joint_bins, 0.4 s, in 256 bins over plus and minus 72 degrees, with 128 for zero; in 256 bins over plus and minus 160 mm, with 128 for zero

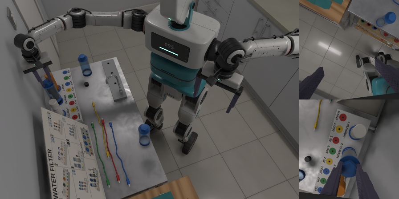R joints 101 53 -91 57 91 -101 -60, 545 -473 1056, 0 1 -100, 90 -44 0, 32. L joints -7 129 39 109 137 -99 39, 325 296 1228, 0 0 -100, 0 -100 0, 128. Torso joints 395. Base. Camera 893 378 1962, -49 -32 -81, -55 84 0

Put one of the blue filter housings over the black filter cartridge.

129 129 123 130 131 131 129 43 128 128 128 128 128 128 128 255 128 128 128 128
